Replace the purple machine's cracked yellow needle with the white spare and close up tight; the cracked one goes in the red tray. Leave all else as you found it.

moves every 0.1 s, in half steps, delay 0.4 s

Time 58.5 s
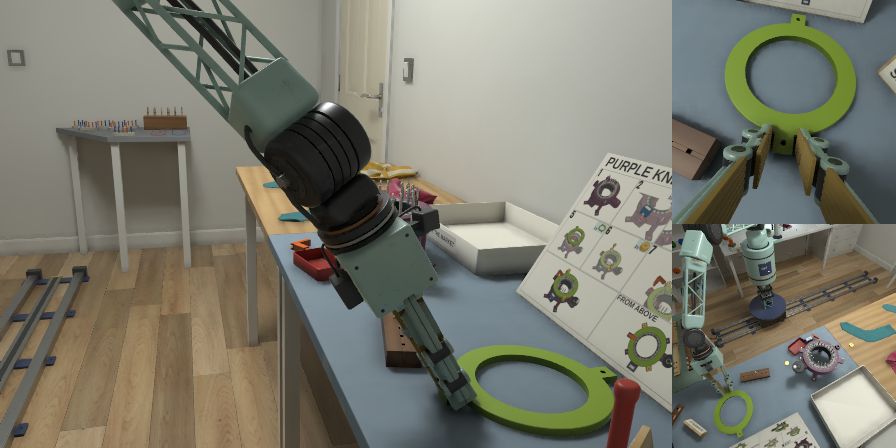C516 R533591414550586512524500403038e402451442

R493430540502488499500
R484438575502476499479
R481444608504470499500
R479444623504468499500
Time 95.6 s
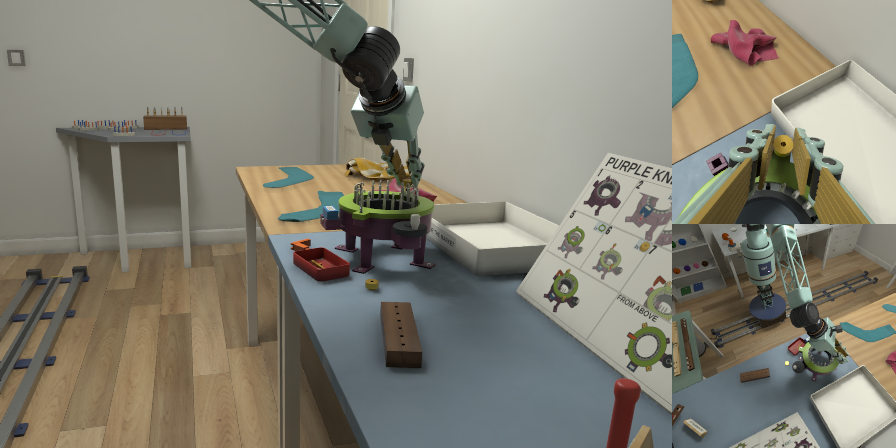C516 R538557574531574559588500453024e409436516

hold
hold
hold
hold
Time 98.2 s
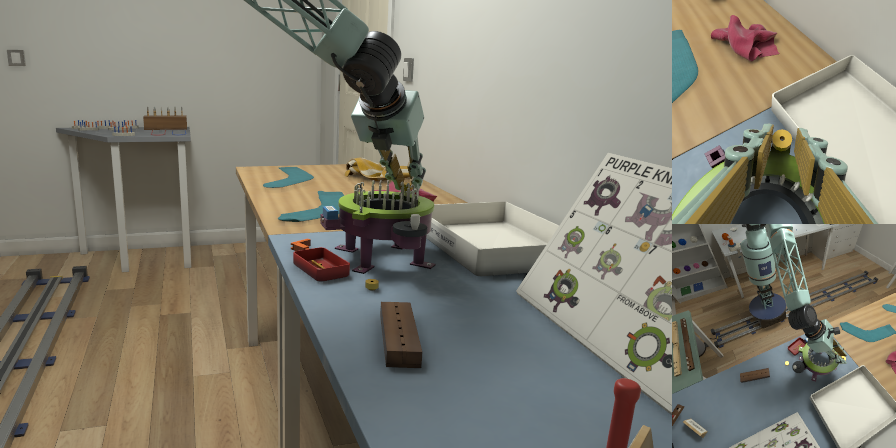C516 R539559574530575559589501454031e410438515

R471504429
R502502464
R536504525
R547502568
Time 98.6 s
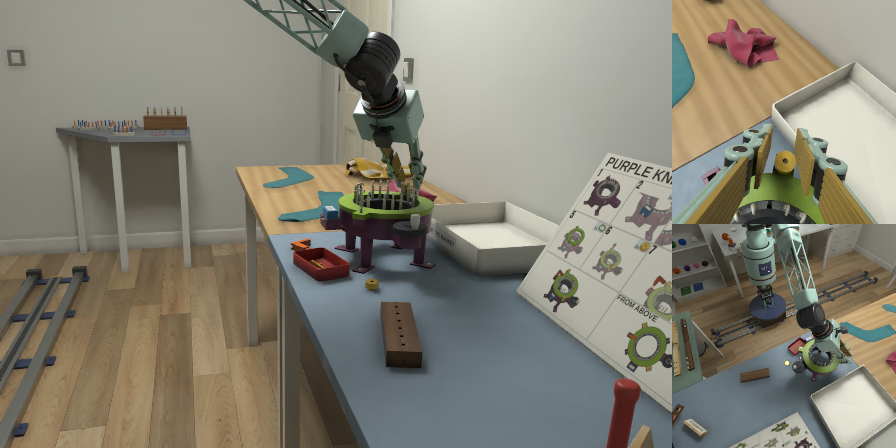C516 R539559577532575558588499453031e410439519

R532502568
R498502536
R466496475
R455498432
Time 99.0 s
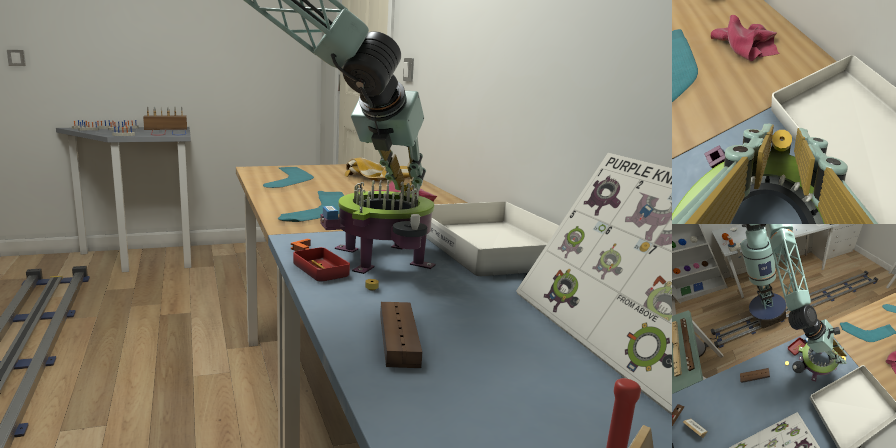C516 R539559574530575559589501454031e410438515

R473502429
R502502464
R535506527
R545504568
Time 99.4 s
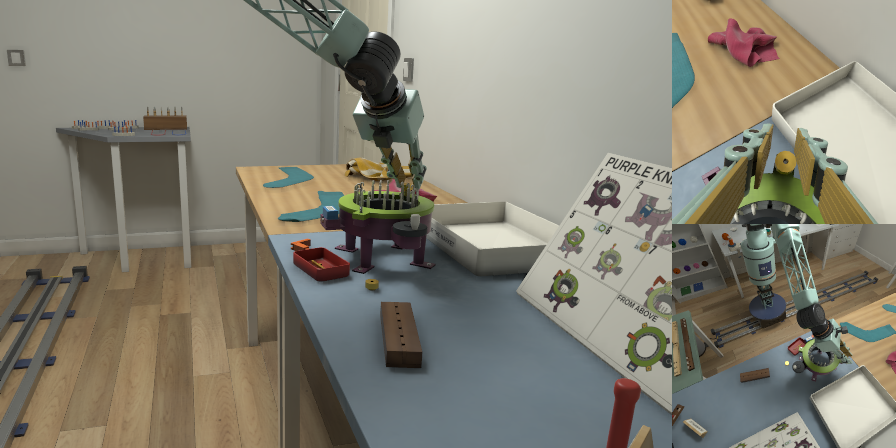C516 R538559574532575558588499453030e409435517

R533504570
R498502536
R466496475
R457498431
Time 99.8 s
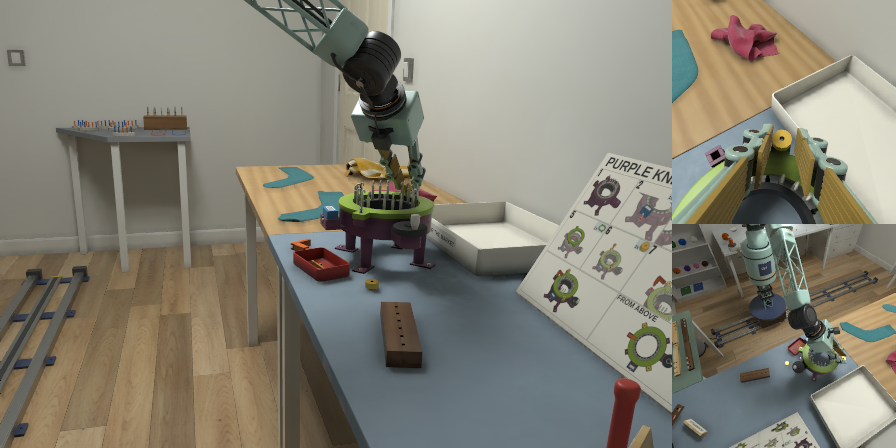C516 R540559577529575559589501454030e411441517

R473502429
R500502465
R535504527
R547504568
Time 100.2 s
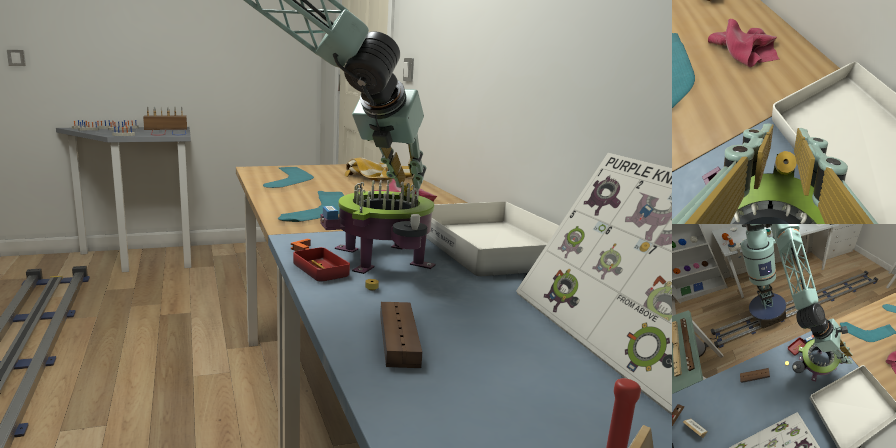C516 R538559575533575558588498453030e409435517

R532504568
R498502536
R466496477
R458498433
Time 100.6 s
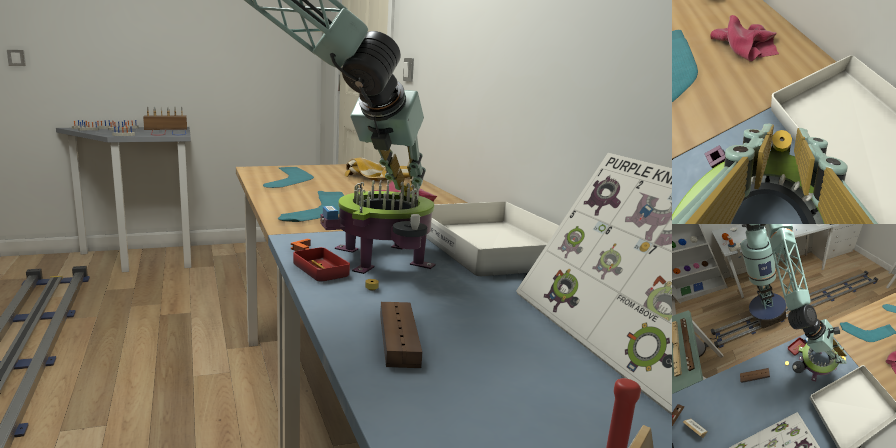C516 R540559577529575559589501454031e411441517

R473504429
R500502463
R534504525
R547504568
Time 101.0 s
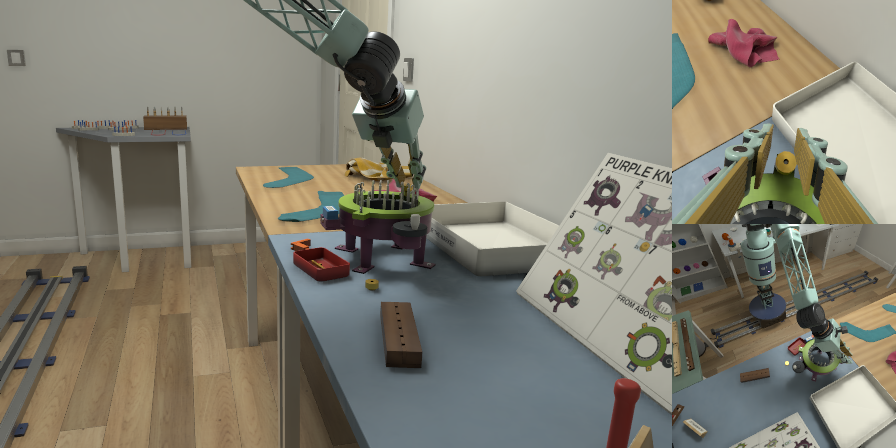C516 R539559577532575558588499453031e410439519

R533504570
R498502536
R466494477
R458498433
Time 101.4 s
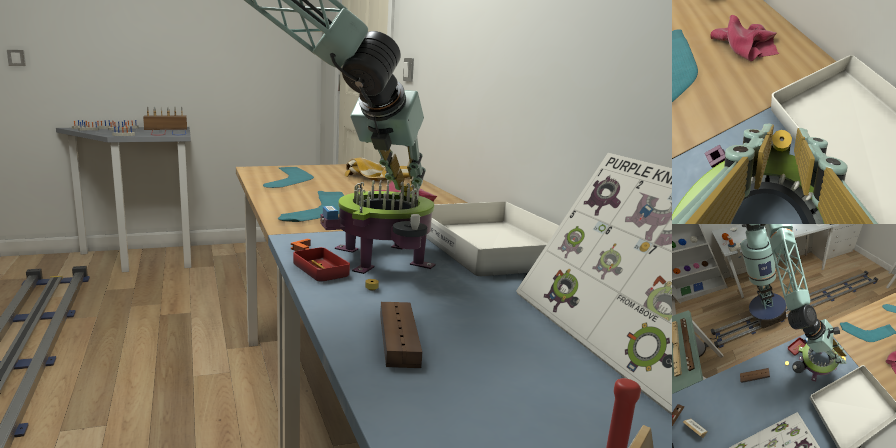C516 R539559574530575559589501454030e410437515

R475504430
R500502463
R534502523
R545504568
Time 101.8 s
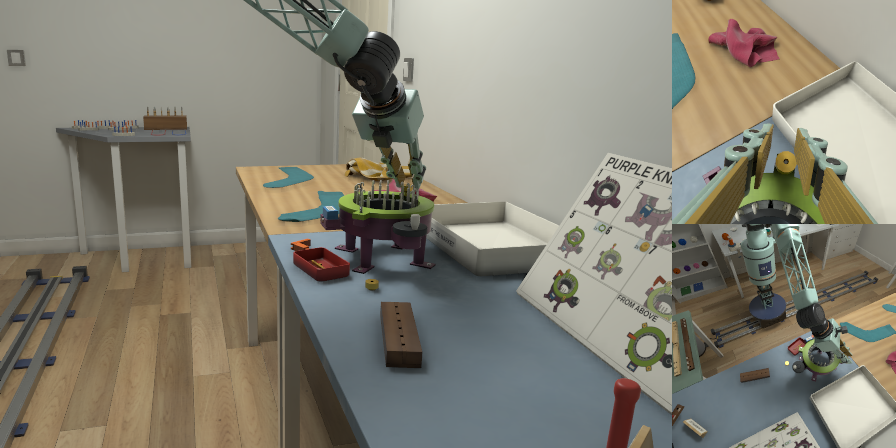C516 R538559575532575558588499453031e409436517

R536506573
R503506541
R468496476
R455496432
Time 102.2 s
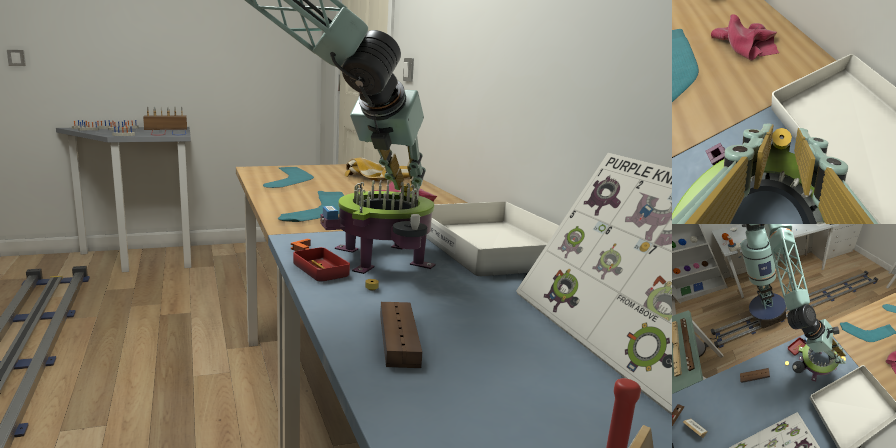C516 R540559576530575559589501454031e411440517

R473502429
R494508452
R531502522
R545504570
